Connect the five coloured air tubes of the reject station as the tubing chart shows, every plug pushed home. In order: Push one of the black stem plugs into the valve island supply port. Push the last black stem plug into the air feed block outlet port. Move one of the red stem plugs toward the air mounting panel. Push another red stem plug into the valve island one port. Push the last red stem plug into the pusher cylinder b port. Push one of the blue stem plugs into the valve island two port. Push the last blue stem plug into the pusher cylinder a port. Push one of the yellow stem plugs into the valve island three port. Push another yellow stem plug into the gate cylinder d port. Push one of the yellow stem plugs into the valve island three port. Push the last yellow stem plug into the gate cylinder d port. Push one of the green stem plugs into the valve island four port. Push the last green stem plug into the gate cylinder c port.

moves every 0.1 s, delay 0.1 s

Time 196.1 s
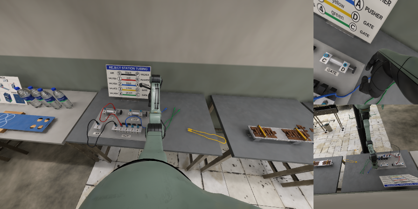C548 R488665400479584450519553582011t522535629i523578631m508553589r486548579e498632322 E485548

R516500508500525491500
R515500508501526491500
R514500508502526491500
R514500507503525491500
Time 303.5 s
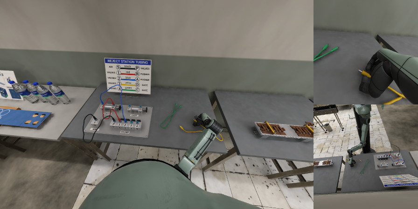C548 R581683371468591526563500578011t522535629i524578630m508552589r486548580e525658273 E485548

hold
hold
Rt500503500i500497500
Rt499505500i500495500
hold
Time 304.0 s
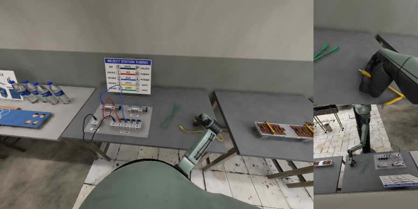C548 R581683372468591526563500577009t523537628i524577631m508552589r486548580e525658273 E485548

Ri501495500
Rt500501500i501495500
Ri500495500
Rt500497500i500495500
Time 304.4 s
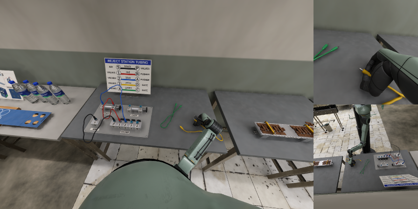C548 R581683372468591526563500577002t522540628i525570631m508552589r486548580e525658273 E485548

Rt500502499i500496498r500500499
Rt501512494i502489493m500500497r500500497
Rt503522489i504483488m500500496r500500496
Ri504483489
